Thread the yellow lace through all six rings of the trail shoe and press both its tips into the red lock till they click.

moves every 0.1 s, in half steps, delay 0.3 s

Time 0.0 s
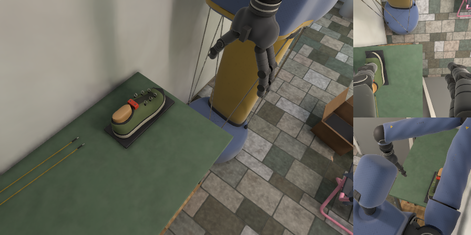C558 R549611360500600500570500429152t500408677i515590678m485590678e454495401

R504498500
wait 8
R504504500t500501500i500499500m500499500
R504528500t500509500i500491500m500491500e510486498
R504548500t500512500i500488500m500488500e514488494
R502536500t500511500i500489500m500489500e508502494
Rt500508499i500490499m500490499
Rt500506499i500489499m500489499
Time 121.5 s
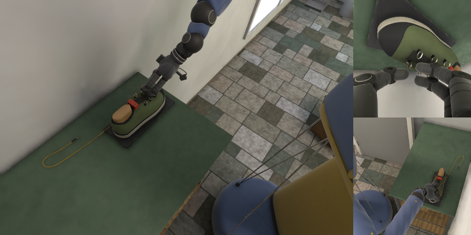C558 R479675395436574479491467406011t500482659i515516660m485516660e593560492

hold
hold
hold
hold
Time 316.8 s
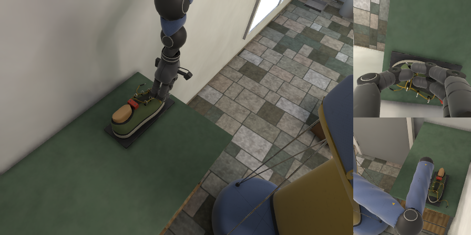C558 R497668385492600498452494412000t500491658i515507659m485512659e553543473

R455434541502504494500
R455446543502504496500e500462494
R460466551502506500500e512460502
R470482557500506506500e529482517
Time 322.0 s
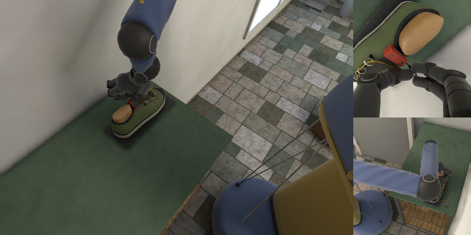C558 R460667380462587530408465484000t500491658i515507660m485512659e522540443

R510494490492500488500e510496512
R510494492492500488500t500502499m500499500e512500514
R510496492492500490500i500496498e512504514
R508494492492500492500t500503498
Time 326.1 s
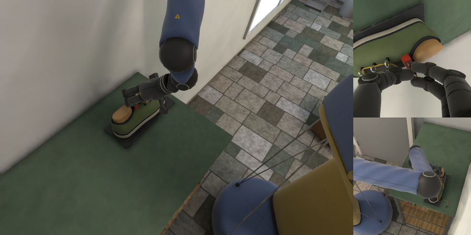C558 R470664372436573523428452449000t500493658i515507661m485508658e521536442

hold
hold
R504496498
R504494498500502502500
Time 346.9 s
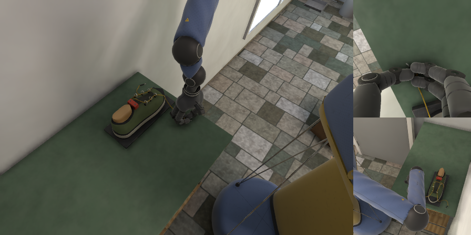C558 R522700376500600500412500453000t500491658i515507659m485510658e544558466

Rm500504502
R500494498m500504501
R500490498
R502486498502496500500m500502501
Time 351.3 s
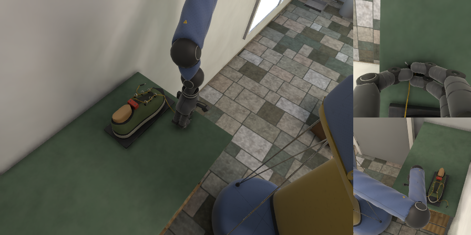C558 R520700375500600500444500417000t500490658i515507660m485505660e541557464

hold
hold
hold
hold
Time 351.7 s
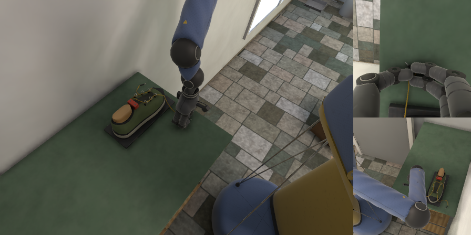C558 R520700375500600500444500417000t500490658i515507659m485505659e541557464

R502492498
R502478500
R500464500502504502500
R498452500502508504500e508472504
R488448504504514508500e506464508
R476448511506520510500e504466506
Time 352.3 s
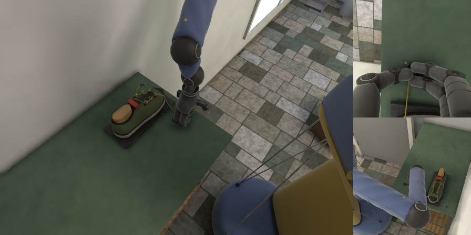C558 R520697375500600500443500418000t500491658i515507660m485505659e542556464

R465450517508522510500e502472504
R457446519508522510500
R456442515508522512500
R458442513508524514500
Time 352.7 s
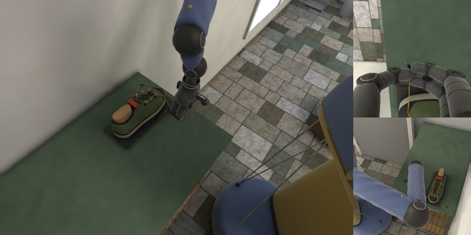C558 R516687377494600504434498425000t500491658i515507660m485505659e542549465

R456438511508526514500
R450440508507526516500e486464486
R444448506507526516500e483468483
R440454504507526518500e481474481
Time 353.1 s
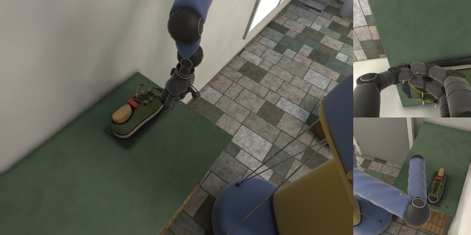C558 R506675381485598510422495438000t500491658i515507660m485505659e542542465

R438464504505526518500e479482477
R434472506503526520500e481488479
R432476504503526520500
R434484500503524518500
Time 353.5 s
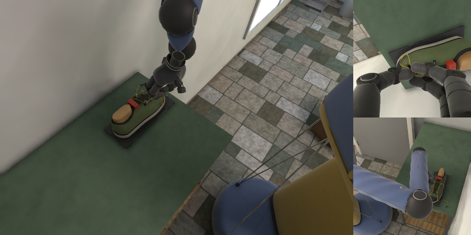C558 R493664383476595518412487454000t500491658i515507660m485505659e538535461

R436494494503520516500
R436498492501518516500e471508469
R440504490502516514500e473510471
R446506488502512512500e473512469
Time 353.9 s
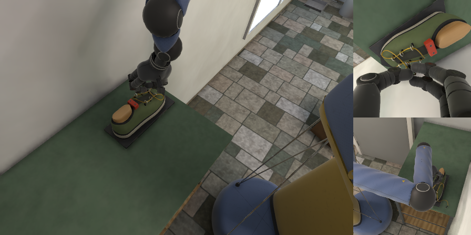C558 R477660385468591525408475471000t500491658i515507660m485505659e532533455

R456512487502508510500e477512473
R467516483500506508500
R476518485500504506500
R486520490
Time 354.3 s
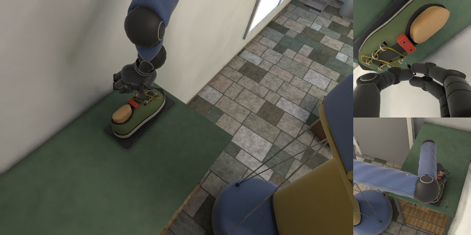C558 R464662383463588530408467481000t500491658i515507660m485505659e526534447

R494510494
hold
hold
R504498498
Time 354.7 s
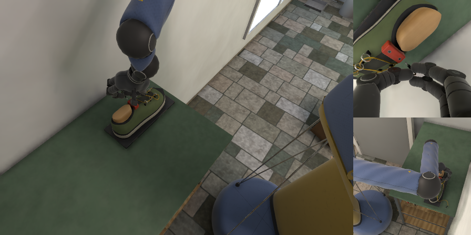C558 R459666381461587531408465483000t500491658i515507660m485505659e521537442

hold
hold
hold
R506498494
R510498490
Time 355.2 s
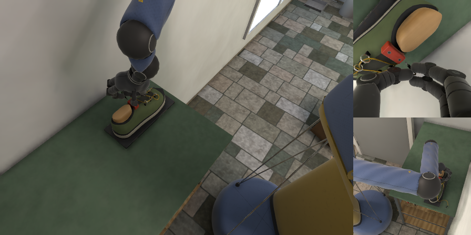C558 R459666381461586531408464483000t500491658i515507660m485505659e521537442

R510494490498500498500
R508492492496500496500
R508490492496500494500
R508490492496500494500
R510490492494500492500
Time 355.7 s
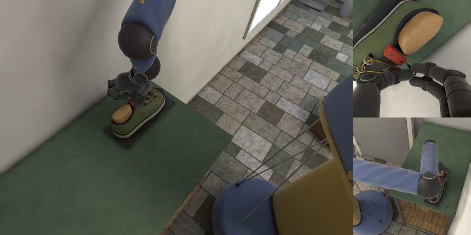C558 R460666380461587531408465483000t500491658i515507660m485505659e521537442

R510492492492500490500
R510494490492500490500
R510496490492500490500
R508494492492500492500
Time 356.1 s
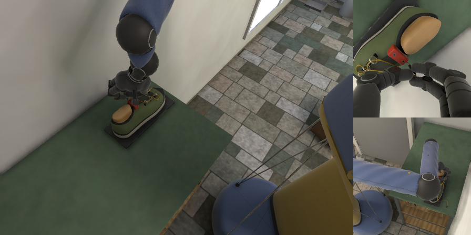C558 R461665379465590527406469484000t500491658i515507660m485505659e523537444

R504494494494500494500
R502492496t500503498i500495498m500499500
R500488496502500502500
R502482496504500506500
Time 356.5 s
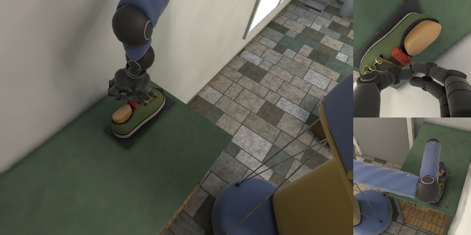C558 R463665378472593522404475486000t500490659i515508661m485505659e525537447

R504482496506498508500
R508488494510490514500t500502499i500497498e496490494
R514494490511484518500t500501499e498498498
R516496487511482516500e498506498
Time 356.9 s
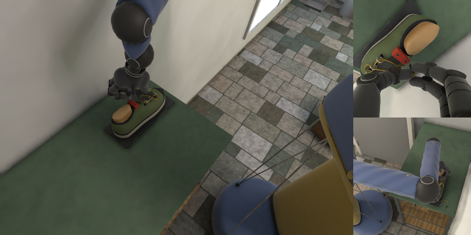C558 R463663377471593523404474486000t500490659i515508661m485505659e525536447

R520500487510482514500t500502499e500512502
R519500485508484512500e502512504
R519498485506486510500e500510502
R520500485506488510500e498506498
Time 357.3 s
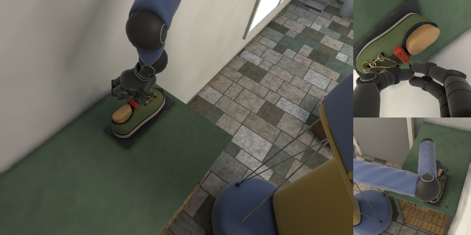C558 R465661376459587526410465474000t500490659i515508661m485504659e524534445

R520498485506490510500e498508498
R512498488504494506500e500508500
hold
R502498498
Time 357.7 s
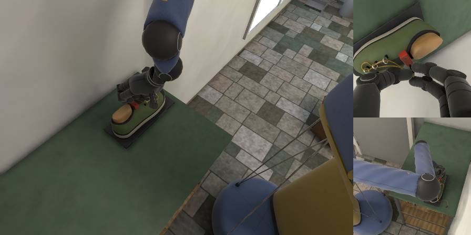C558 R468662373449582524417459462000t500490659i515508661m485504659e523535444

hold
hold
R504498500
R506500500
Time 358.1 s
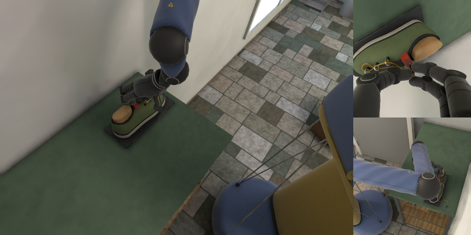C558 R470662372446581524419458460000t500490659i515508661m485504659e522536443

R504502498
R502502498
R502500498
hold
hold
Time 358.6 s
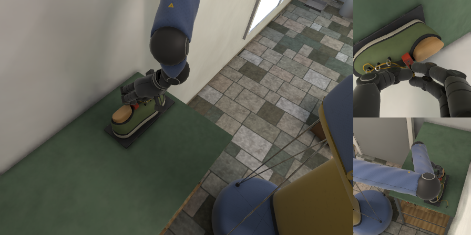C558 R470662372446581524419458460000t500490659i515508661m485504659e522536443

hold
R502498496
hold
R502500496
R504500498
R504500498
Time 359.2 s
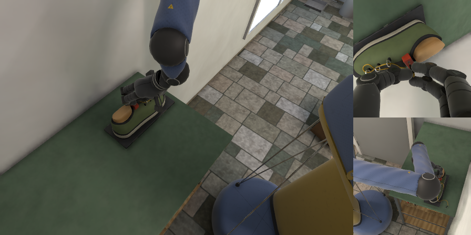C558 R470663372446581524419458460000t500490659i515508661m485504659e522537443

R502500498
R502500498
R502500498
hold
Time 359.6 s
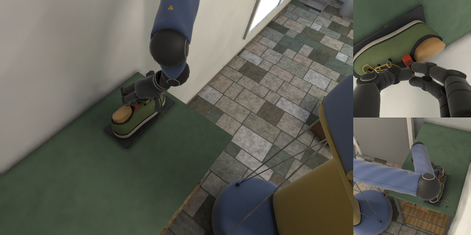C558 R470664372446581524419458460000t500490659i515508660m485504659e522537443

hold
R502500496
Rt500503498i500496498
R502502498
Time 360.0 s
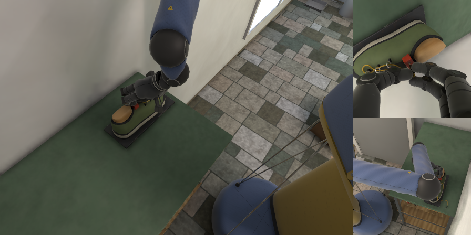C558 R470664372446581524419458460000t500490658i515508660m485504659e522538443

R502502498i500495498m500499499
R502502496
R502504496
hold
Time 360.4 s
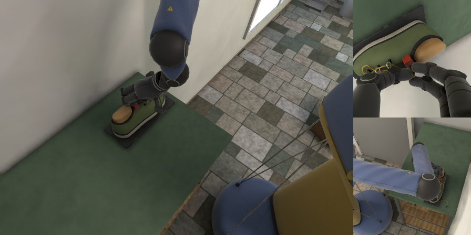C558 R470664372446581524419458460000t500491658i515508660m485504659e522538443

R502502498
hold
hold
R502502498t500504498m500498499
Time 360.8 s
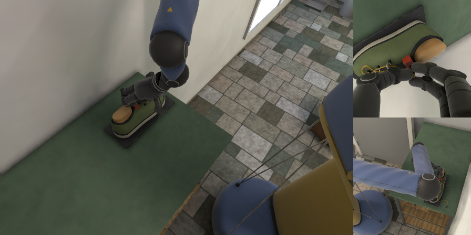C558 R470665372446581524419458460000t500491658i515508660m485504659e522538443

R502504498t500506497i500493497m500496498
R502506498t500508496i500491496m500495497
hold
R504506498
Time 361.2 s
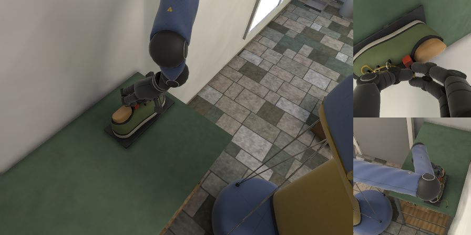C558 R470665372446581524419458460000t500491658i515508660m485504659e522538443

R504506498
R504508498
R502510498
R502510498
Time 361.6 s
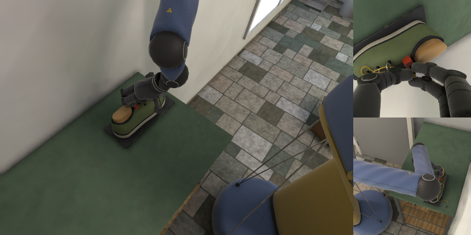C558 R470665372446581524419458460000t500492657i515508660m485503658e522539443

R504508496
R504504496
hold
hold
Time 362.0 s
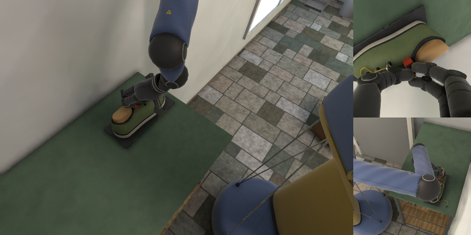C558 R470666372446581524419458460000t500492657i515508660m485503658e522540443

R504502496
R504500498
R502498498
R502496498
R502494498
R502492498
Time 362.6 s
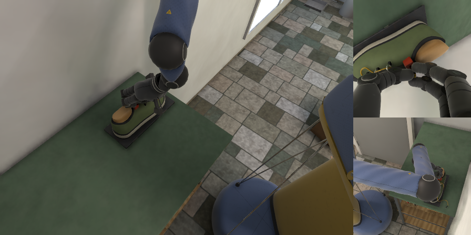C558 R470666372446581524419458460000t500492657i515508660m485503658e522540444

hold
Ri500492496m500496498
Ri500491495
hold
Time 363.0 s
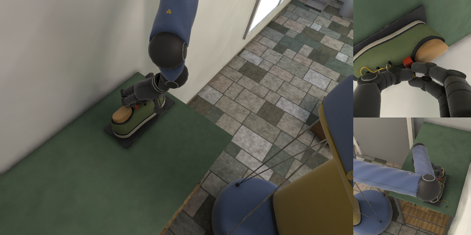C558 R470666372446581524419458460000t500492658i515507660m485503658e522539444

hold
Rt500504497i500495497m500500499
Rt500496499i500503498m500508501
Rt500491501i500508500m500513502
Rt500491501i500509500
Ri500508500
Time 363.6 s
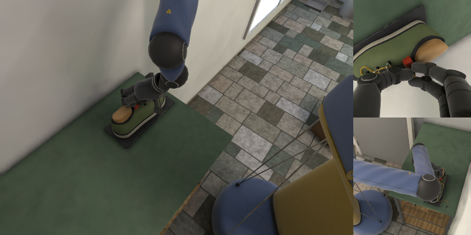C558 R469666372446581524419458460000t500491658i515507661m485503658e522539443

Ri500503500
hold
hold
Rt500501500
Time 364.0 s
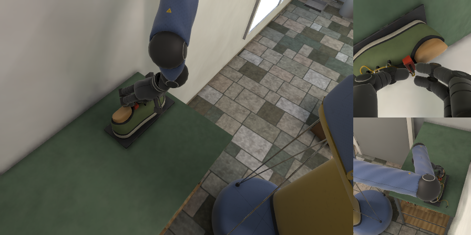C558 R469666372446581524419458460011t500482659i515516660m485515660e522539444

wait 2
R504488496
R504480496
R502474498e508482508
R502474498500500498500
R500476498496502492500
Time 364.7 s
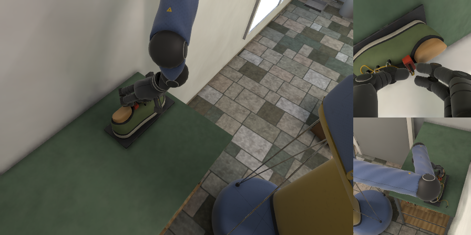C558 R470664372446581524419458460011t500483659i515517660m485516660e522539444

R498482498492504486500
R496486496489506480500
R494492494485508472500
R492494490483508469500
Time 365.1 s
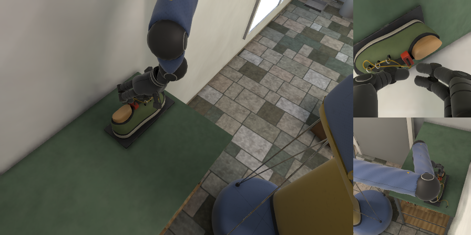C558 R470660372450583523417460461011t500483659i515517660m485516660e523535445

R492494490483508467500
R492496490483508467500e510500512
R490496492481508467500e504504504
R492496494481508467500
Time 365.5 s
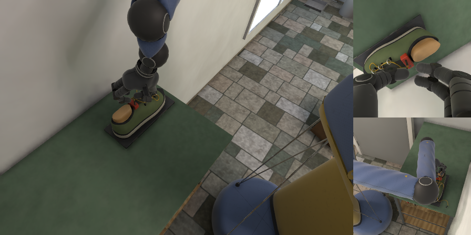C558 R469659371469594516408474470011t500483659i515516660m485516660e527533449

R494498496483508471500
R498504498489506482500
R502512500494502490500
R502512498
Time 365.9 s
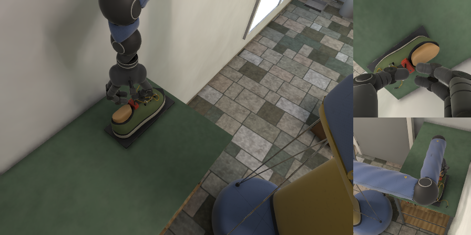C558 R467659369493600504403494478011t500483659i515516660m485516660e528534450

R502510498
R502508498
R502508498t500499500
R502508498
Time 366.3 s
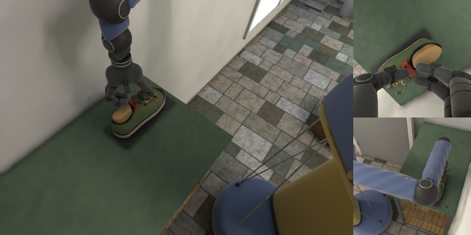C558 R467662369500600500402500480011t500483659i515516660m485516660e527536449

R502508498
R502506498
Rt500497503
hold
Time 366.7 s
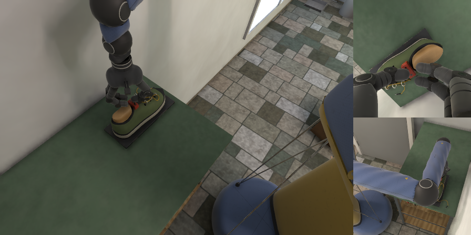C558 R467663369500600500402500480010t500484657i515516660m485516660e527537449

hold
R502494498t500496504
R504484498
R506472502502494500500t500496504e504482502
R508464508502488500500e512478512
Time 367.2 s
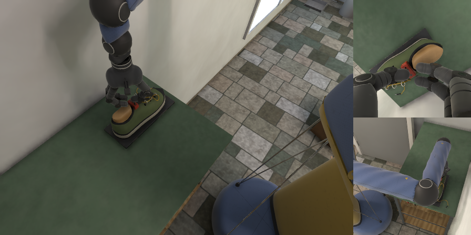C558 R467663369500600500402500480010t500484656i515516660m485516660e527538449

R513460524500480502500t500500501e525476525
R521466545500472500500t500502498
R520480565500462500500
R512496576500454500500t500502498
